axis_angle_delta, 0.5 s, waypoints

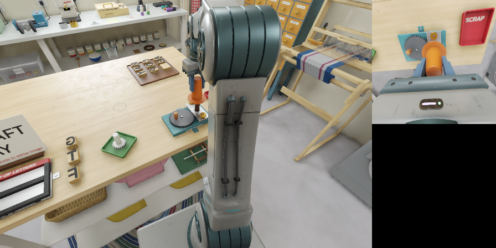R 507 -147 165, 0 0 -100, 10 -99 0, 39. Base. Head -23 47. Camera -19 119 568, 63 -26 -73, -38 -92 0

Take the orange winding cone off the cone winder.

position: 8.2 12.4 -1.3; rotation: 0.03 0.90 0.44 0.2; gripper: 3.0
base: 0.0 0.0 0.0
head: 0.1 -0.1
